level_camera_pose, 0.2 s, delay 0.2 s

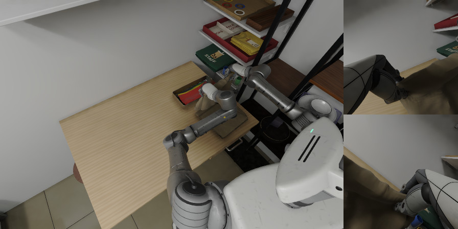R 375 836 863, -24 94 26, -61 -35 71, 3, tips 16 36 136, 27 54 136, 10 57 137, -11 49 130. L 223 836 729, -4 91 41, 62 35 -71, 2, tips 16 -36 135, 25 -54 136, 9 -55 137, -12 -53 132. Base. Camera 1087, 1 83 56, 100 -2 0
R594709466476594526439465571003t500500500i500500500m500500500r500500500 L556709432496591541562535429002t500500500i500500500m500500500r500500500 B500500500

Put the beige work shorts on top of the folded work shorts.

R597716462473591531440459569000t505539483i493481491m496485492r500498499 L559715429493588547560541431000t504465485i494520491m496513493r500501499
